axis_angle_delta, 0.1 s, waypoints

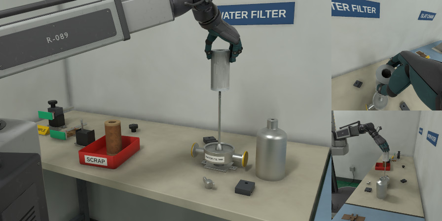R 537 -530 1178, 47 16 -87, 30 -95 -1, 53, tips 16 12 123, 21 80 123, 4 81 123, -12 74 120, -27 74 108. Camera -539 -494 1286, 96 13 -26, 12 -99 -3

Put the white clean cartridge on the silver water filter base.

position: 0.0 0.0 -4.0; rotation: -0.58 -0.81 -0.02 0.8; gripper: 3.7; thumb: -0.1 0.8 -0.2; index: 0.0 -0.6 0.0; middle: 0.0 -0.6 -0.1; ring: 0.0 -0.1 0.0; little: 0.0 0.1 0.0
